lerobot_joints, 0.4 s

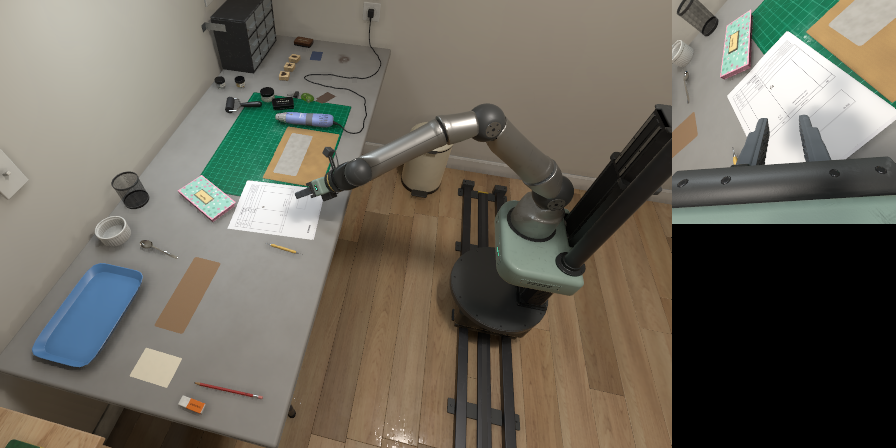R joints -6 44 22 71 114 -33 101, 806 189 99, 76 -6 -64, -42 -81 -42, 33. Torso joints 287. Base. Camera 534 947 973, 13 -60 -79, -97 -22 1
{"j1.pos": -6.3, "j2.pos": 44.1, "j3.pos": 21.8, "j4.pos": 71.3, "j5.pos": 113.7, "j6.pos": -33.0, "j7.pos": 100.9, "grip.pos": 30, "t1.pos": 287.4, "forward.pos": 0.0, "left.pos": 0.0, "turn_left.pos": 0.0}

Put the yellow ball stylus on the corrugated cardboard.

{"j1.pos": -15.2, "j2.pos": 51.7, "j3.pos": 22.1, "j4.pos": 61.2, "j5.pos": 109.2, "j6.pos": -40.5, "j7.pos": 88.8, "grip.pos": 30, "t1.pos": 287.3, "forward.pos": 0.0, "left.pos": 0.0, "turn_left.pos": 0.0}
